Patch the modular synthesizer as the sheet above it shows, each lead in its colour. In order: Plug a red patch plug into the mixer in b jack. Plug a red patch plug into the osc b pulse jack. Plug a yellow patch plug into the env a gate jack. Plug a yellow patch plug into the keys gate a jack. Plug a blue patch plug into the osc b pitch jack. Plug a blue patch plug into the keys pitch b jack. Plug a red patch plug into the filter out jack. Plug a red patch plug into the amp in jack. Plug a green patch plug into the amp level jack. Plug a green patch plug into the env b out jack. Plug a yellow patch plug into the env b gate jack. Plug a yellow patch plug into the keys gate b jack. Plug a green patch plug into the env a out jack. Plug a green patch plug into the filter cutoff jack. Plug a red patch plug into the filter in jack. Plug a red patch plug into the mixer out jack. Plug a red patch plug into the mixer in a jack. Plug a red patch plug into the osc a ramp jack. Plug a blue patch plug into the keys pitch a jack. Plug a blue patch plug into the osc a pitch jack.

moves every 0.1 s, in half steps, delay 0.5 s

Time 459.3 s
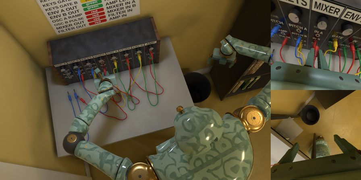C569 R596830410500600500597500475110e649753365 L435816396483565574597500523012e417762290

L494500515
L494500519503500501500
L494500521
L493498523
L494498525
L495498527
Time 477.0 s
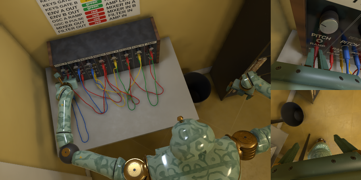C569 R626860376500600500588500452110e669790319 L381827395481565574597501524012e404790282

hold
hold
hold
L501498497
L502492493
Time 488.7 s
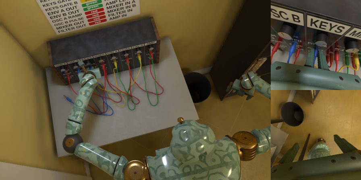C569 R626860375500600500588500452110e669790320 L415816403484570570598500522012e408785294

L499500498
L499500498
hold
hold
L499500498500500500511
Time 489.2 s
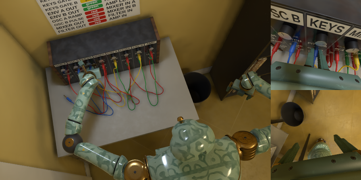C569 R626860376500600500588500452110e669790319 L415816403484570570598500522012e408785293

hold
hold
hold
L501494497
L503488490
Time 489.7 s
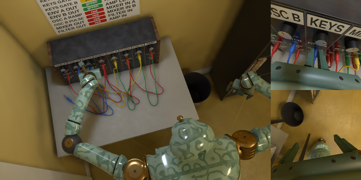C569 R626860376500600500588500452110e669790319 L415816403484569571597500522018e407785293

L506476479
L509464463
L509464446500496500500
L504474431500490500500
L492492422501484502500
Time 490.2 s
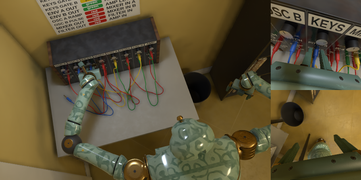C569 R626860376500600500588500452110e669790319 L415816402484569571597500522023e407785292

L481512420503474501500
L473532421503468501500
L466542421503464501500
L463546422501462502500
L463546422501462502500
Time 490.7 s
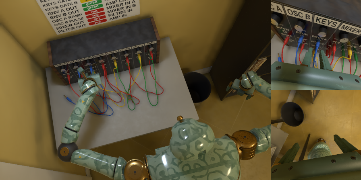C569 R626860376500600500588500452110e669790319 L416809388479568570596501529023e403783281

L463548422501462502500
L463546424503462501500
L465544436502468499500
L467540454500474500500
L472534474500482500500
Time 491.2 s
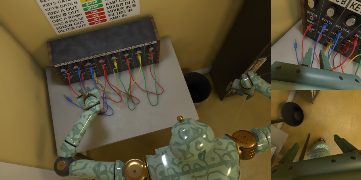C569 R626860376500600500588500452110e669790319 L407819367457566562582501557023e401786267

L478524491
L487514500500496500500
L494504500
hold
hold
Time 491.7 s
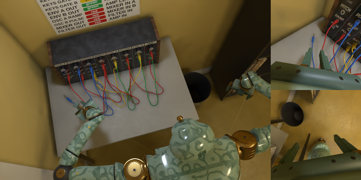C569 R626860376500600500588500452110e669790319 L398830354442565550565500576023e401787259

hold
L496506506
L487516511
L475532519e500498519
L463542527e501504521
L455548535e501510529
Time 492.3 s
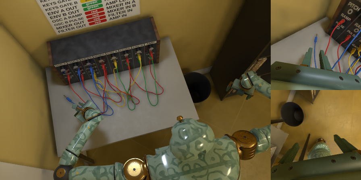C569 R626860376500600500588500452110e669790319 L396832353441565549564500577023e401788259

L453554535
L450550538
L452544538500500500500
L455538535
L462534530
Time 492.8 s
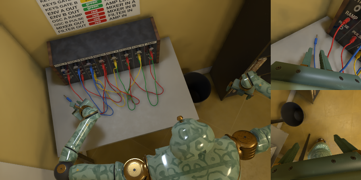C569 R626860376500600500588500452110e669790320 L389841359441565548563500577023e401789264

L470530523
L480526515
L488520508
L495512504
L498506501
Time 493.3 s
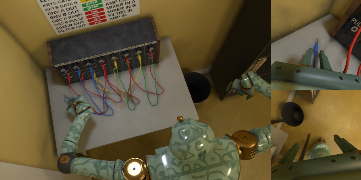C569 R626860376500600500588500452110e669790319 L377852369441565548563500577023e402793273

hold
hold
L500502500500500500477
hold
hold
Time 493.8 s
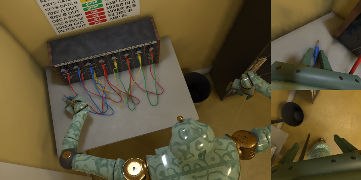C569 R626860376500600500588500452110e669790319 L374856371441564548563500577023e403795277

hold
L500500500
L504494499
L510484492
L519468483
L530454475
L536438471
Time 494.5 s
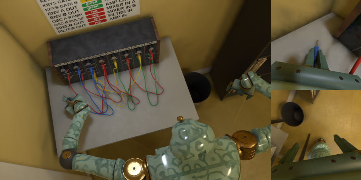C569 R626860376500600500588500452110e669790320 L374856371440564548563501577012e403795277

L538428470
L535418473
L527412480500504500500
L516416492500510500500
L509426501500516500500
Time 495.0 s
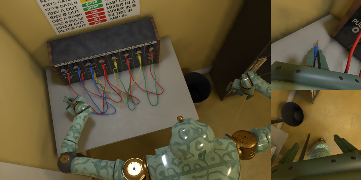C569 R626860376500600500588500452110e669790319 L380848367441564549563500577012e402792271

L504446511500524500500
L502458518500532500500
L501468521500536500500
L500470519500536500500
L500472519500536500500
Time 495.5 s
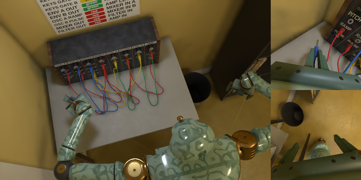C569 R626860376500600500588500452110e669790320 L386827363444565552568500573012e401787263

L500474519500536500500
L501482521500536500500
L500488523500534500500
L498496530503526501500
L493502536503518501500
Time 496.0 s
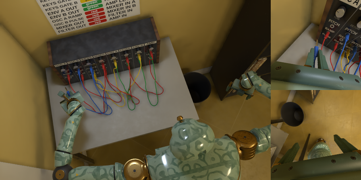C569 R626860376500600500588500452110e669790320 L386819368463565566587500549012e401785259

L493504541500510500500e500496542
L491502541e502494542
L491498535
L495502523
L497500510
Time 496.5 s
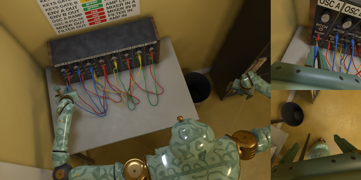C569 R626860376500600500588500452110e669790319 L386816376481564574597500525012e401785262

hold
hold
L502498499500502500500
hold
hold
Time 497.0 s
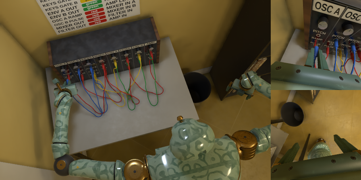C569 R626860376500600500588500452110e669790320 L384817383482565574597500524012e401785270

L499500503
L496500508503500501500
L496498514
L494498519
L493498523
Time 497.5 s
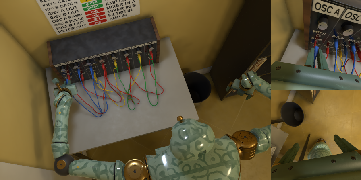C569 R626860376500600500588500452110e669790320 L384817383483565574597500523012e401785270

L494498525
L494498525
L493498523
L492498526
L489498531503500501500
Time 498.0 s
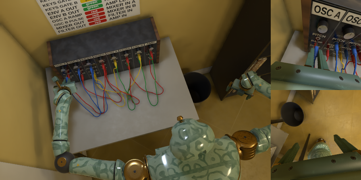C569 R626860376500600500588500452110e669790320 L383817388482564575597500523012e402785274

L491498530
L489500536
L488500534
L490500527
hold
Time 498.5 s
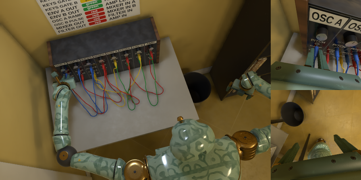C569 R626860375500600500588500452110e669790320 L382816392483565574598500522012e403785280

hold
hold
hold
L495500516
L497500510
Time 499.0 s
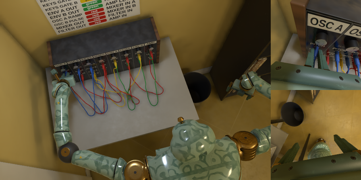C569 R626860375500600500588500452110e669790320 L381816395483566574598500522012e404785284

L499500503
L501500496
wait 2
L501500497
hold
L501500496502500499511
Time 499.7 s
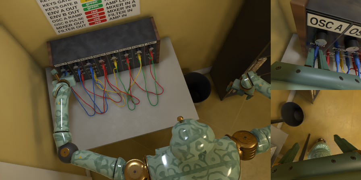C569 R626860376500600500588500452110e669790319 L381816395483565574597501522012e404785282

L501500496
hold
hold
hold
L502492495
L504484486
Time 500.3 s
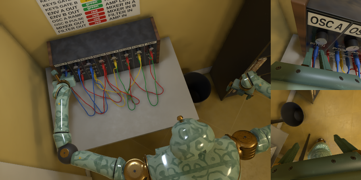C569 R626860376500600500588500452110e669790320 L381817395482564575597500523023e404785281

L506472475
L510464461
L513456445
L517452433500500500514
L518450424
L520448421
